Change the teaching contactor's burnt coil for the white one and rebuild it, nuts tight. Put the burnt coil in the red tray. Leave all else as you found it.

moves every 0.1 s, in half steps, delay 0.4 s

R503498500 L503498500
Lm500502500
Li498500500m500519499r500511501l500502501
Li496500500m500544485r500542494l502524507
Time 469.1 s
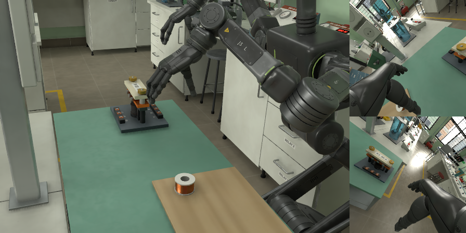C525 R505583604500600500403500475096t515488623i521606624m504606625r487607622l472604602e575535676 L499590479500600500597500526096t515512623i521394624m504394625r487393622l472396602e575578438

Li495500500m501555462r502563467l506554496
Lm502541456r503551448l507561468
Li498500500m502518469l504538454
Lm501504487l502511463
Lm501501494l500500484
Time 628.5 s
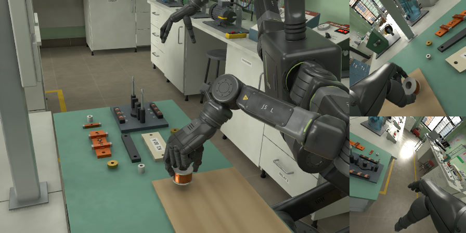C525 R504583606500600500400500500096t515488623i521606624m504606625r487607622l472604602e589536657 L506622443500600500594500533028t515483624i515424625m506456565r491459557l479459553e587582397

L466458600500502500500e397450564
L467460599e407452570
L466458600e412454580
L466458600e421460582
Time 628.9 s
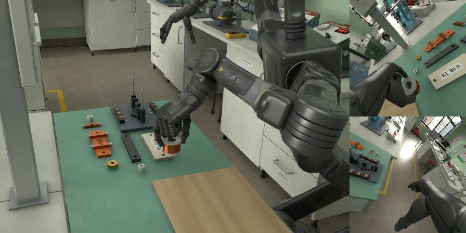C525 R504583606500600500400500500096t515488623i521606624m504606625r487607622l472604602e590535657 L498613464500600500594500533028t515483624i515424625m506456563r490458556l478459551e562572404

L466458600500500503500e428462589
L467460599e441460589
L468462597
L467468599
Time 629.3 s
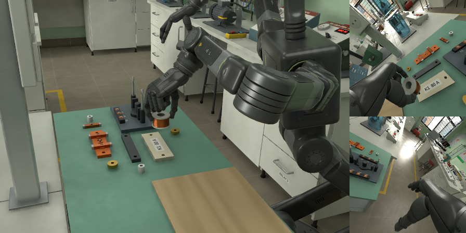C525 R504583606500600500400500500096t515488623i521606624m504606625r487607622l472604602e590535657 L490604487501600500594500533029t515483624i515424625m506455562r490457556l478459551e537560423

L465474602
L465486602
L465492602e469490606
L466504600e475498602
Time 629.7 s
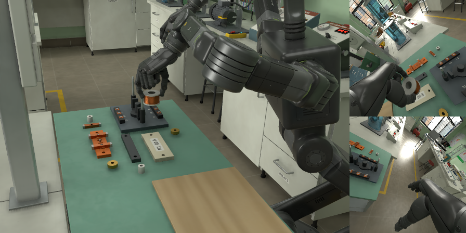C525 R504583606500600500400500500096t515488623i521606624m504606625r487607622l472604602e590535657 L482597509500600500594500533029t515483624i515424625m506455562r490457556l478459551e525553443

L470522593e478510595
L477552570e482528572
L487578536e481542537
L494584510e484544512
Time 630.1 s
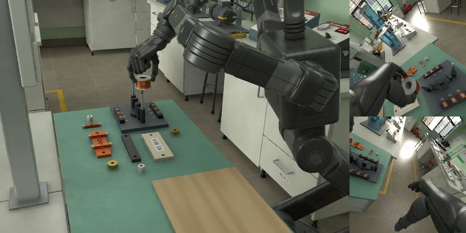C525 R504583606500600500400500500096t515488623i521606624m504606625r487607622l472604602e590535657 L474594531500600499594500533029t515483624i515424625m506455562r490457556l478459551e518551465

L500562497e489532504
L503532497e494518500
L504512498e497510500
hold
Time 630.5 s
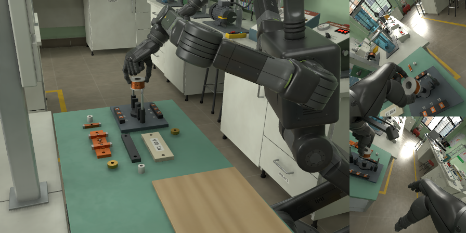C525 R504583607500600500400500500096t515488623i521606624m504606625r487607622l472604602e590535657 L470607544500600499594500533029t515483624i515424625m506455562r490457556l478459551e514558475

hold
hold
hold
hold
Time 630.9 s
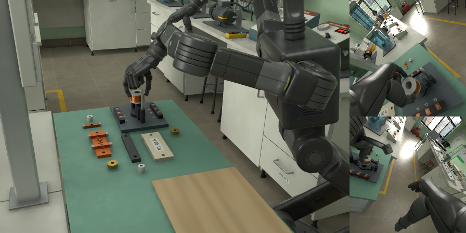C525 R504583606500600500400500500096t515488623i521606624m504606625r487607622l472604602e590535657 L470614544499600500594501533029t515483624i515424625m506455562r490457556l478459551e514561475

hold
L503496497
L504496495t503482497
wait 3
L503498497
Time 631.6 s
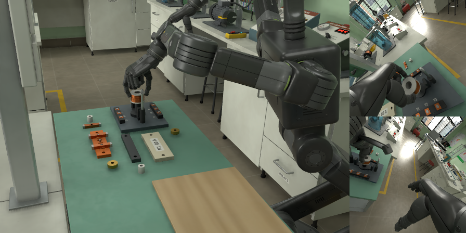C525 R504583606500600500400500500096t515488623i521606624m504606625r487607622l472604602e590535657 L470614544499600500594501533029t515483624i515424625m506455562r490457556l478459551e514561475

L501502496
L501506496
L501508498501500498500t500482497
L503508500
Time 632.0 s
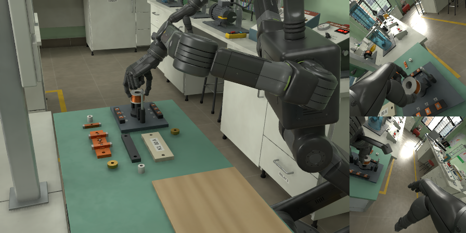C525 R504583606500600500400500500096t515488623i521606624m504606625r487607622l472604602e590535657 L470614543499600500594501533029t516483624i515424625m506455562r490457556l478459551e514561474

L501506498
L503504497
hold
hold
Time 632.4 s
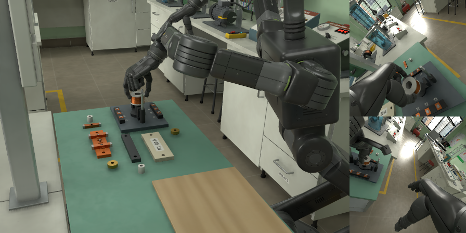C525 R504583606500600500400500500096t515488623i521606624m504606625r487607622l472604602e590535657 L470616543500600500594500533029t516483624i515424625m506455562r490457556l478459551e513562474

hold
L501512498
L501526498
L503532500
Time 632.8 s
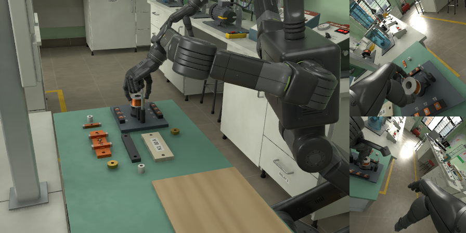C525 R504583606500600500400500500096t515488623i521606624m504606625r487607622l472604602e590535657 L470617543500600500594500533029t515483624i515424625m506455562r490457556l478459551e513563474

L501522498e498508506
L503512497
hold
hold
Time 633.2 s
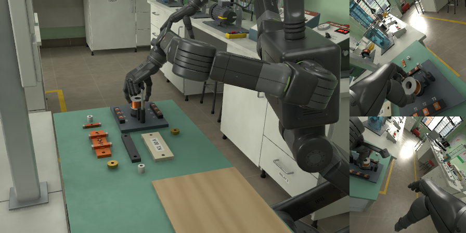C525 R504583606500600500400500500096t515488623i521606624m504606625r487607622l472604602e590535657 L470621543500600500594500533029t515483624i515424625m506455562r490457556l478459551e512565474

hold
hold
L501498498t501491499i501509499
L501500498t500499500i500500501
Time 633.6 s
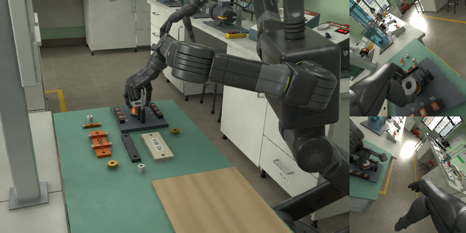C525 R504583606500600500400500500096t515488623i521606624m504606625r487607622l472604602e590535657 L470624543500600500594500533029t515483624i515424625m506455562r490457556l478459551e512566474

Lt500501500i500499500
Lt500502500i500499500
Lt500502500i500498499
L501496498t500503500i500498500
L503482500t500507500i500492500m500501504r500501504l500501502
L503460500i500493500m500502507l500502505
L503430497m500501508r500502507
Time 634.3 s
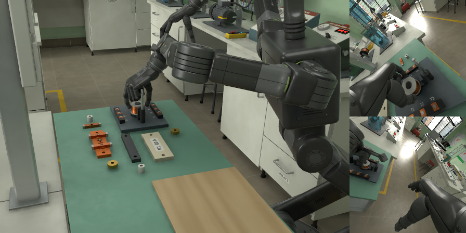C525 R504583606500600500400500500096t515488623i521606624m504606625r487607622l472604602e590535657 L470624543500600500594500533032t515485624i515422626m506455562r490457556l478459551e512566474

L502406494t500495500i500503500m500500508r500502507l501501506e513452501
L502396486t500489500i500510500e518444492
L502404470t500488500i500512500
L501438435499500502500t500498500i501503500
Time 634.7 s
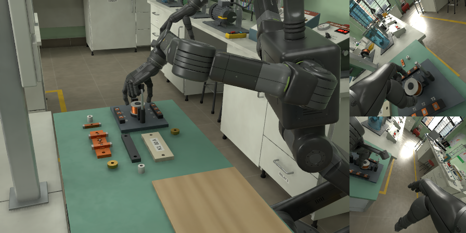C525 R504583606500600500400500500096t515488623i521606624m504606625r487607622l472604602e590535657 L470619543500600500595500533041t515492625i515415625m506457568r490458559l478460554e513564474

L500474402t500492499i501508499m500500498r500500498l500500499
L500494384t500499500i500503500m500500501r500500501l500500501
L502502385t500501500i500501500m500500501r500500501l500500501e528506400
L501518392499500502500t500495499i500506499m499500500r500499500l501500500e530512407
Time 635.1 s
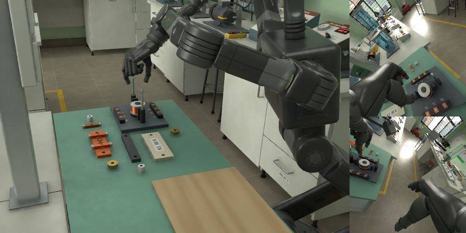C525 R504583606500600500400500500096t515488623i521606624m504606625r487607622l472604602e590535657 L470599539500600500594500533026t515482625i515424625m506456574r490460566l479461559e516554472

L502538401t500499500i499500500m499500500r500499500l501500500e530524417
L502564412i500499500
L501580426i500497501m500500501r500500501
L501586432499500502500
